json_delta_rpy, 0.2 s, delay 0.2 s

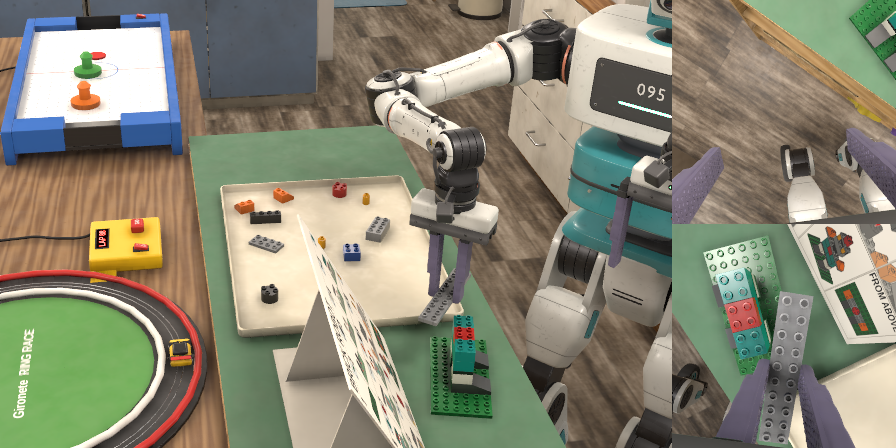R 486 -159 126, 0 0 -100, 19 -98 0, 31. L 414 151 253, 0 0 -100, 0 -100 0, 128. Base. Camera 1664 483 1042, -69 -51 -51, -60 80 2

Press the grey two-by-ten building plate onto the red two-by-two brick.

{"right": {"position": {"x": 13.8, "y": 21.8, "z": -0.7}, "rotation": {"roll": -0.1, "pitch": 0.0, "yaw": 8.1}, "grip": 0.16}}
